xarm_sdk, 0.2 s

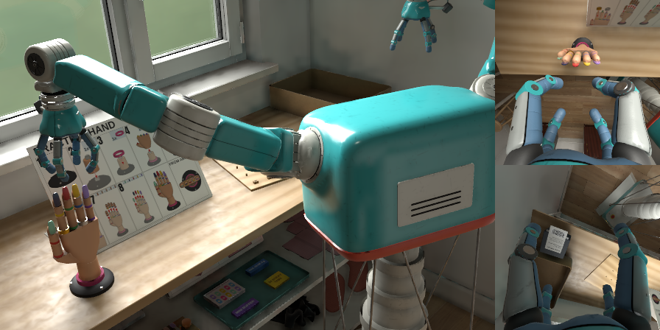R 437 -324 328, 0 0 -100, 0 100 0, 126, tips 0 -73 123, 72 0 123, 0 72 123, -72 0 123. L 105 708 315, -4 5 -100, 93 -37 -6, 60, tips 0 37 123, 36 0 123, 0 -37 123, -37 0 123. Base. Camera -935 692 797, 84 -28 -46, -35 -93 -7
right.set_servo_cartesian([436.9, -324.2, 328.4, 180.0, 0.0, 180.0])
right.set_gripper_position(850)
right.move_thumb(0.0, -72.6, 123.2)
right.move_index(72.4, 0.0, 123.3)
right.move_middle(0.0, 72.4, 123.3)
right.move_ring(-72.4, 0.0, 123.3)
left.set_servo_cartesian([104.8, 708.1, 315.5, -176.8, -1.6, 68.1])
left.set_gripper_position(406)
left.move_thumb(0.0, 37.0, 123.3)
left.move_index(36.3, 0.0, 122.8)
left.move_middle(0.0, -36.6, 123.2)
left.move_ring(-36.7, 0.0, 122.7)
base.move(0.0, 0.0, 0.0)

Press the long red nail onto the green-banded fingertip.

right.set_servo_cartesian([437.4, -323.9, 328.1, 180.0, 0.0, 180.0])
left.set_servo_cartesian([94.8, 701.7, 314.7, -176.8, -1.4, 68.1])
left.move_index(36.5, 0.0, 122.8)
left.move_middle(0.0, -36.8, 123.1)
left.move_ring(-36.8, 0.0, 122.6)
base.move(0.0, 0.1, 0.0)
